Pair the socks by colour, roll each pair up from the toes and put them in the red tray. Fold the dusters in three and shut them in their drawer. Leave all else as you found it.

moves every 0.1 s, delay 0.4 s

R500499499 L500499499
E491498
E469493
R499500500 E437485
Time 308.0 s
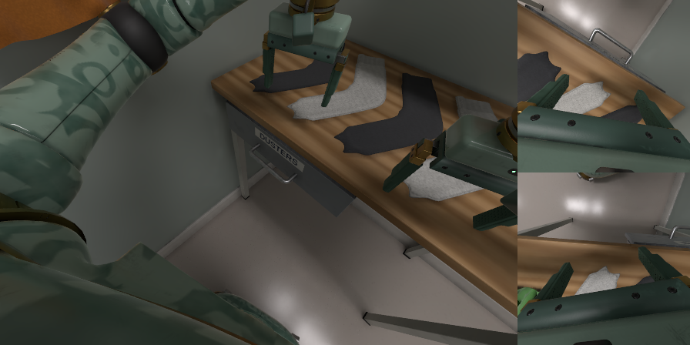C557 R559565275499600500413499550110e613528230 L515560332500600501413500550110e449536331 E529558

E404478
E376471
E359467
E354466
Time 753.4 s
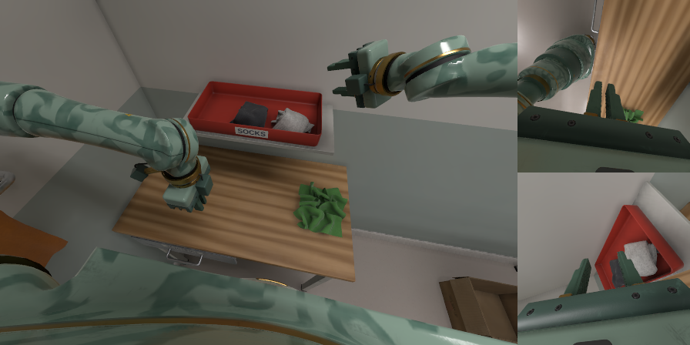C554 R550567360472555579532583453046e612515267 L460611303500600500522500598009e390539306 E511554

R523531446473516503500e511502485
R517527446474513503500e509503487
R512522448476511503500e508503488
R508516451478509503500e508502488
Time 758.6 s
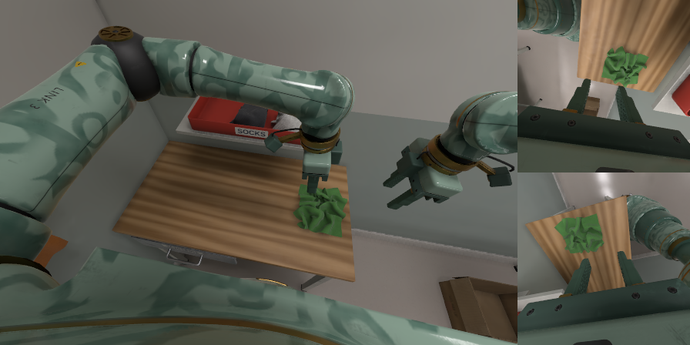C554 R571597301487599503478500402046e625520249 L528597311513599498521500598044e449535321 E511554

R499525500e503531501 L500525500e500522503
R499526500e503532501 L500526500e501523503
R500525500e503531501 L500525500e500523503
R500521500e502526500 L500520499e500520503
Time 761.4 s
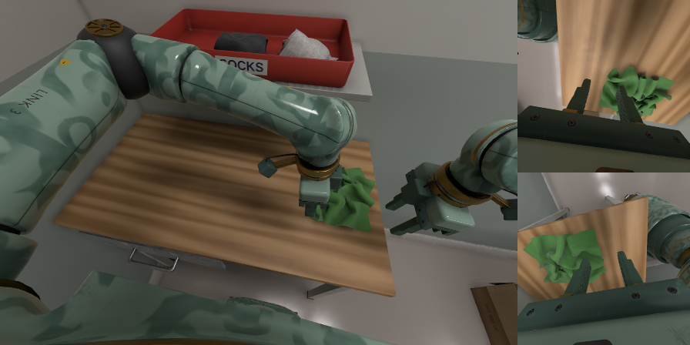C554 R568599286486599503478500402046e629536237 L525599297513599497521501598044e449531317 E511554

R499500499
L500500499
hold
hold
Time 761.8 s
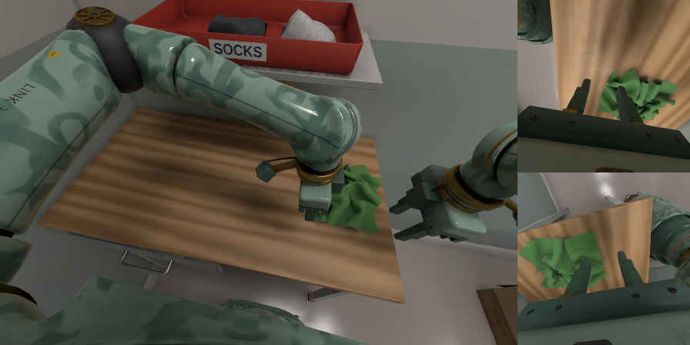C554 R567596283487599503478500402046e629536235 L524596294514599498521500598044e449528316 E511554

hold
R500500501 L500500501 B499500500
R500500503 L500500503 B497500500
R501500505 L500500504 B495500500
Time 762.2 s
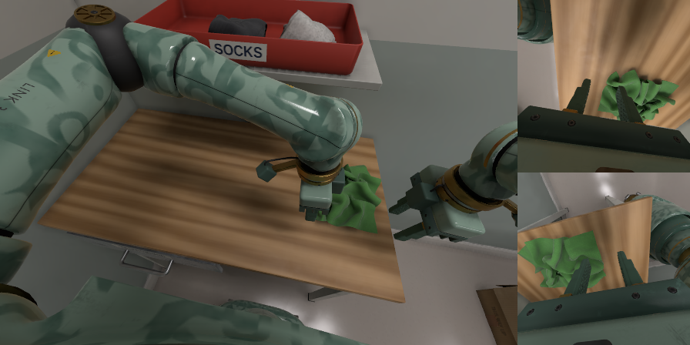C554 R567596283487599503478500402046e629537235 L524596294513599497521500598044e449528316 E511554

R501500506 L501500506 B493500500
R501500508 L502500508 B492500500
R501500510 L502500510 B490500499
R502500511 L502499511 B488500499
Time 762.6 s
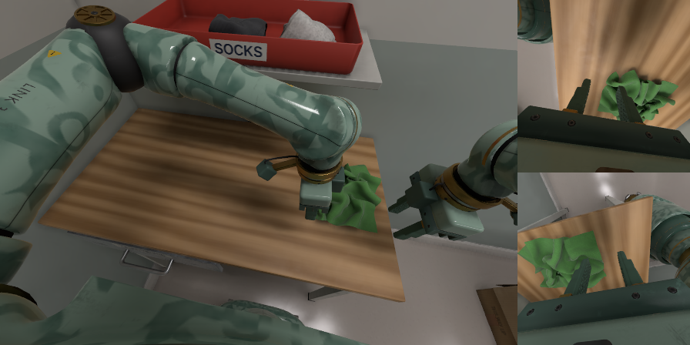C554 R567596285487599503478500402046e629537236 L524596295513599497521500598044e449528316 E511554

R502499512 L502499512 B487500500
R502499513 L502499513 B486500500
R503500515 L502500515 B485500499
R503500515 L503500515 B484500499
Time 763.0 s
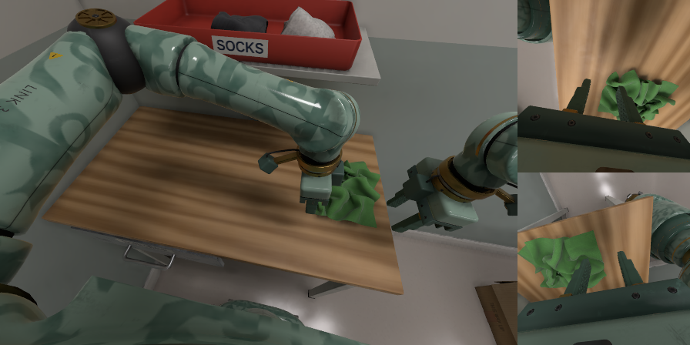C554 R568596289486599503478500402046e628537239 L525596299513599497521500598044e449529316 E511554

R503500516 L503500515 B483500499
R502500516 L503500516 B483501500
R502500516501499500500 L503500516 B484501500
R502499516 L502500516 B484500499
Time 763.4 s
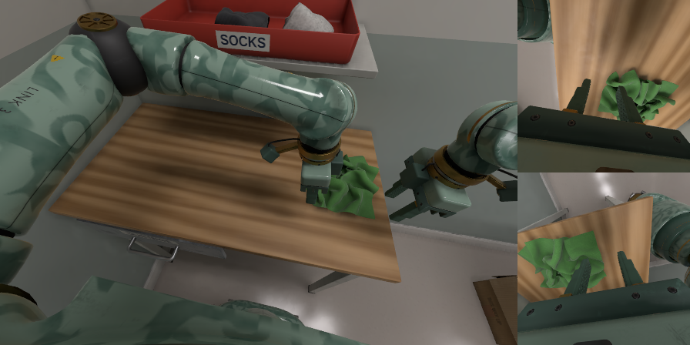C554 R570596295486599503478500402046e627537242 L527596306513599497521500598044e449530316 E511554

R503500516 L503500515500499500500 B484500499
R503500514 L503499514 B485500499
R502499513 L502499513 B486500500
R502500513 L502500513 B486500500
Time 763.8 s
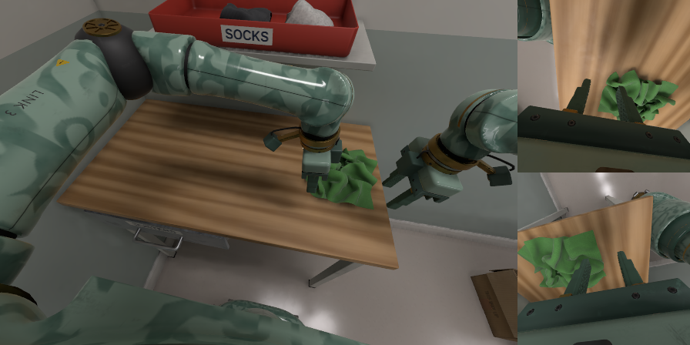C554 R571596302486599503479500402046e625537246 L528596313513599497521500598044e449532316 E511554

R502500511 L502500511 B488500500
R501499509 L502499509 B490500499
R501500509 L501500508 B491500499
R501500507 L501500507 B493500500
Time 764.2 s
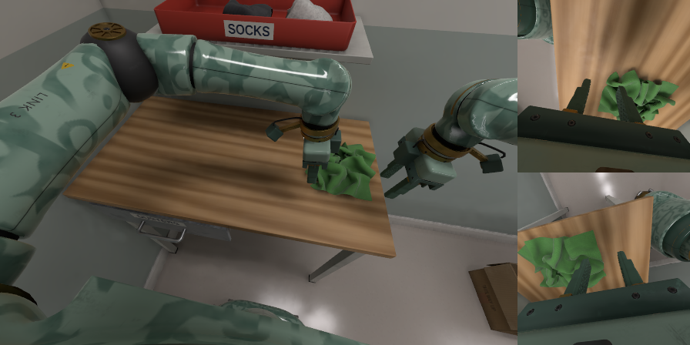C554 R572596308486599503479500402046e623538250 L529596318513599497520500598044e450533316 E511554

R501499504 L501499504 B495500500
L501499503 B497500500
R500500501 L500500501
hold
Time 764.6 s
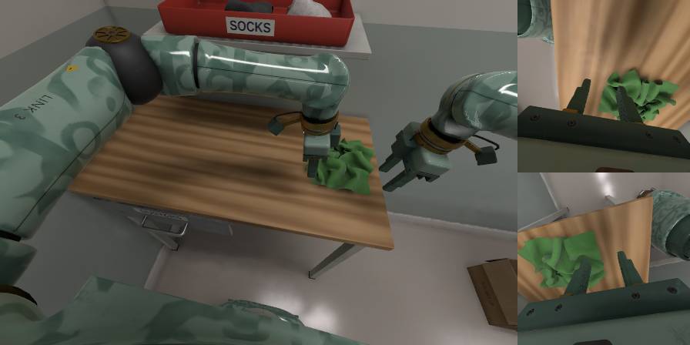C554 R573596312486599503479500402046e622538252 L530596322513599497521500598044e451533316 E511554

hold
hold
R500503503500500500496 L502503502500500499497
R501507507 L503507505500500497500
